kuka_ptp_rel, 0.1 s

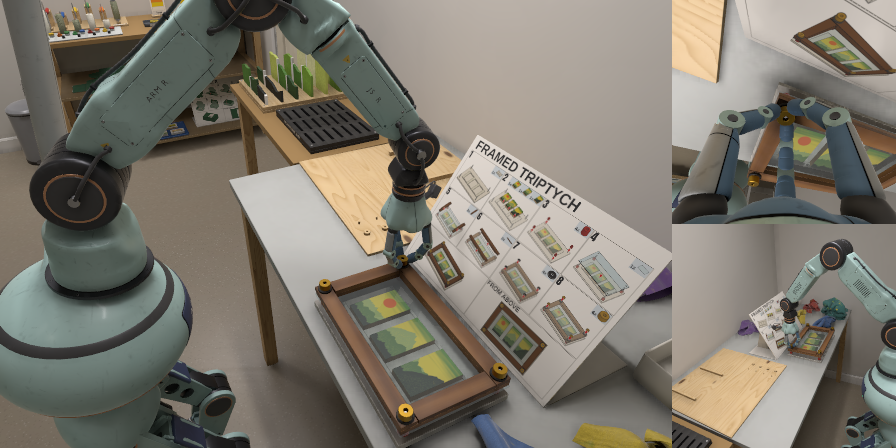R joints 13 34 100 3 38 84, 482 -117 873, 0 0 -100, -16 -99 0, 15, tips 0 -13 146, 16 4 146, -13 12 147. Torso joints 275. Base. Camera 63 -712 1478, 34 73 -59, 91 -42 -1

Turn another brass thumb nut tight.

GRIP(19.7)
SET_thumb({thumb_x 0.0, thumb_y -3.0, thumb_z -0.2})
SET_index({index_x 2.3, index_y 1.3, index_z 0.0})
SET_middle({middle_x -2.7, middle_y 1.4, middle_z 0.0})
